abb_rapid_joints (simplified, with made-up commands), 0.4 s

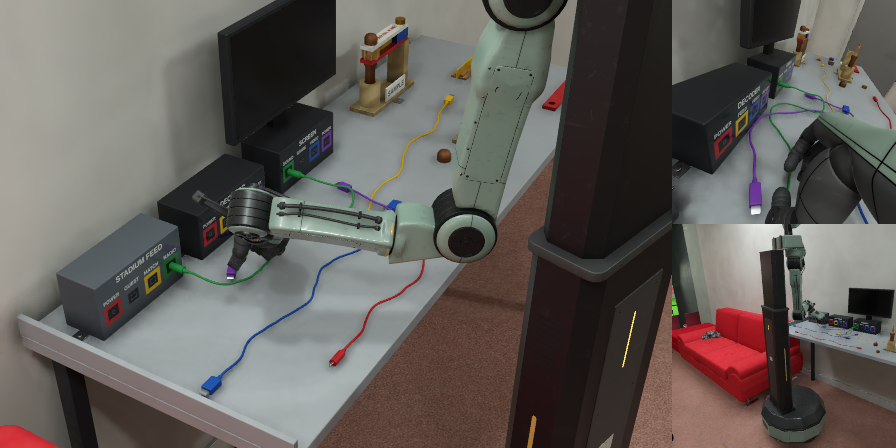R joints -45 2 98 -43 -99 120, 491 185 46, 38 10 -92, 26 -97 0, 12, tips 22 35 129, 23 79 131, 8 52 89, -13 48 80. Torso joints 720. Base. Camera -642 1056 1073, 60 -58 -56, -70 -72 0
MoveAbsJ [-45.1,1.5,98.4,-43.3,-99.3,120.4], v10, fine, tool0;
g_MoveTo 11.8;
Set_thumb [22.2,34.7,128.7];
Set_index [23.2,78.7,130.6];
Set_middle [7.8,52.5,89.2];
Set_ring [-13.4,48.0,79.8];
Set_torso [719.8];
Set_base [0.0,0.0,0.0];

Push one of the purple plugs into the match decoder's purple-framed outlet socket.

MoveAbsJ [-44.1,3.7,94.6,-43.2,-97.8,121.1], v50, fine, tool0;
g_MoveTo 6.3;
Set_thumb [22.2,38.7,128.7];
Set_index [24.2,73.7,130.5];
Set_middle [7.8,52.6,89.4];
Set_ring [-13.4,48.0,79.9];
Set_base [0.1,0.0,0.0];
